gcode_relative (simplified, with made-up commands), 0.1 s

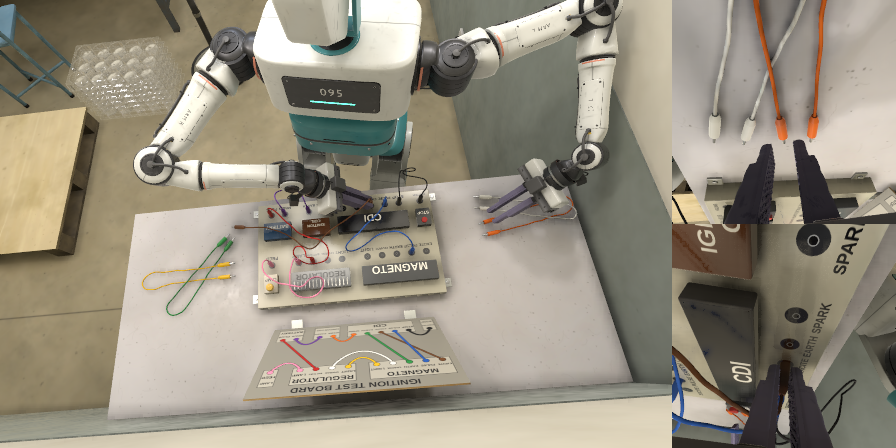R 233 84 55, -15 67 -72, -97 -23 -1, 10. L 221 434 47, 29 -54 -79, 89 46 0, 21. Base. Camera 666 150 1017, -34 -14 -93, -16 98 -9

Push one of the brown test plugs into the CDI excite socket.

T1 G91 G1 X0.0 Y0.0 Z0.0 A0.0 B0.0 C0.0 S21.4
